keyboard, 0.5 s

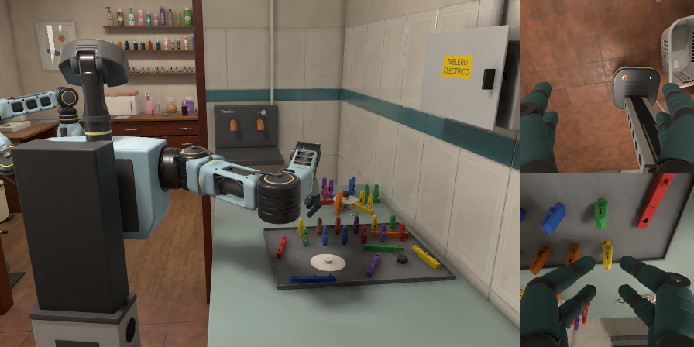R 130 470 1200, 0 91 41, -100 0 0, 25, tips 19 -20 131, 19 21 131, -19 21 131, -19 -21 131. L -651 356 1387, 0 100 0, 100 0 -10, 112, tips 19 66 131, 19 -66 131, -19 -66 131, -19 66 131. Base. Camera 582, 0 28 96, 100 1 0

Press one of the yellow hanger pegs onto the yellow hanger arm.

R> a1 f1 w26 e1 x1
